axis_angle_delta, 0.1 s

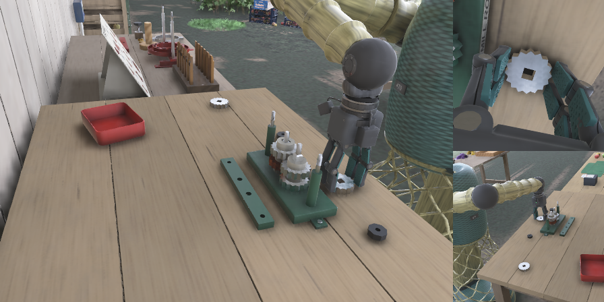R 465 333 26, 0 1 -100, -96 -27 0, 55. Base. Camera 742 909 418, -6 -86 -50, -100 4 4

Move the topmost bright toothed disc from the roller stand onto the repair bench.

position: -0.1 -0.1 -0.6; gripper: 6.9
base: 0.0 0.0 0.0
